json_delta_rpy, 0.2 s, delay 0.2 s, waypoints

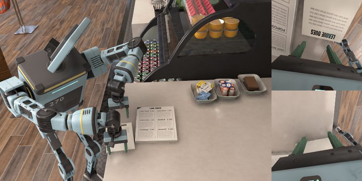R 619 -3 25, -2 0 -100, -59 -81 1, 73. L 438 167 45, 0 -1 -100, -60 -80 0, 72. Camera 1450 -526 1049, -64 52 -56, 67 74 -8

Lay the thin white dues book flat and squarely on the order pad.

{"right": {"position": {"x": 0.1, "y": -0.1, "z": -1.0}, "rotation": {"roll": 0.2, "pitch": 0.1, "yaw": -0.2}, "grip": 0.67}, "left": {"position": {"x": -18.7, "y": -26.2, "z": -18.5}, "rotation": {"roll": -0.3, "pitch": 0.3, "yaw": 0.0}}}
